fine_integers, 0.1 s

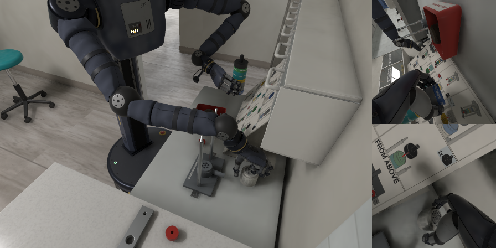R 698 -19 37, 14 -13 -98, 66 75 -1, 72, tips 15 3 125, 24 90 125, 6 90 125, -10 40 66, -21 39 59. L 419 263 114, 74 59 -34, -62 78 0, 49, tips 16 -14 125, 21 -78 126, 4 -78 125, -12 -77 122, -27 -76 109. Camera 865 -474 661, -53 51 -68, 69 72 0
69825,-1879,3708,10504,27735,-1067,7208,1480,315,12460,2391,9032,12541,616,9013,12538,-954,4013,6586,-2134,3920,5934,41923,26264,11418,-6437,18308,4466,4924,1565,-1366,12457,2144,-7793,12585,418,-7788,12530,-1237,-7721,12163,-2737,-7607,10898

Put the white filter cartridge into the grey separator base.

69778,-1960,3646,10509,27730,-1066,6413,1480,715,12460,2391,8532,12541,616,8513,12538,-956,4012,6594,-2118,3917,5871,41924,26251,11450,-6433,18305,4468,3453,1383,-4467,11757,2065,-6208,12337,472,-6947,12318,-1185,-7359,12099,-2622,-7383,10901
